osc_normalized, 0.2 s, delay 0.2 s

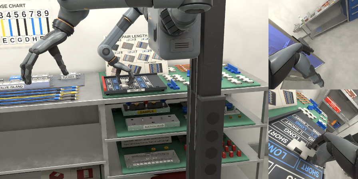R 216 -426 59, 0 0 -100, -100 4 0, 33, tips 16 23 123, 26 72 124, 6 73 124, -14 68 121. L 542 404 352, 0 0 -100, -92 -39 0, 96, tips 17 13 122, 29 -106 123, 6 -107 125, -18 -107 121. Base. Camera 412 1363 598, -13 -94 -31, -99 15 -3

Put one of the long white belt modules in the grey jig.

[0.045, 0.019, 0.091, -0.008, 0.000, 0.027, 0.80, 0.002, 0.020, -0.005, -0.002, -0.014, -0.004, 0.000, -0.022, -0.003, 0.000, -0.007, 0.000, 0.000, 0.000, 0.000, 0.000, 0.000, 0.000, -1.00, 0.000, 0.000, 0.000, 0.000, 0.000, 0.000, 0.000, 0.000, 0.000, 0.000, 0.000, 0.000, 0.000, 0.000, 0.000]
